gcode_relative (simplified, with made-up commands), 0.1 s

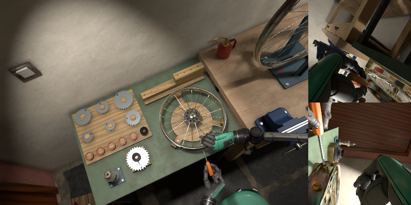R 554 -23 148, 83 36 -42, -25 92 31, 0, tips 21 44 80, 18 48 124, 6 44 75, -10 40 66, -23 39 60. L 436 19 55, 93 -33 15, 25 88 40, 11, tips 14 -33 124, 25 -58 125, 6 -59 125, -10 -43 56, -22 -42 50. Base. Camera 387 207 1181, 39 -13 -91, -54 -83 -11

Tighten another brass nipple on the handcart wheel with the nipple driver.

T2 G91 G1 X-0.6 Y0.5 Z0.2 A-10.1 B3.3 C-2.3 S0.0
